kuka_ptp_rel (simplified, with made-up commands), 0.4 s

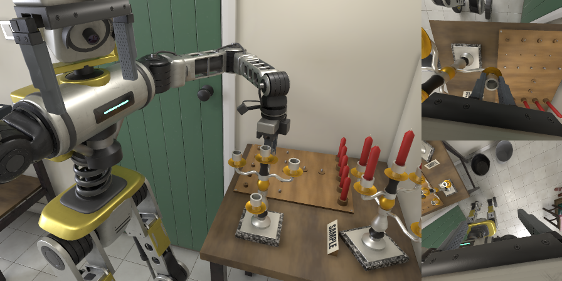R joints 164 40 -116 98 -33 109 -125, 286 -187 533, 0 0 -100, 0 -100 0, 110. L joints 83 69 -83 118 -93 91 -134, 378 289 182, 0 0 -100, 5 100 0, 26. Torso joints 455. Base. Camera 571 -433 648, -41 77 -50, 89 45 -3

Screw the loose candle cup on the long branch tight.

R: PTP_REL {A1 -0.04, A2 0.19, A3 -0.06, A4 0.39, A5 -0.09, A6 -0.24, A7 0.08}
L: PTP_REL {A1 0.98, A2 -0.02, A3 -1.32, A4 -0.06, A5 0.17, A6 -0.47, A7 -15.35}
L: GRIP(40.6)
SET_torso({t1 1.7})
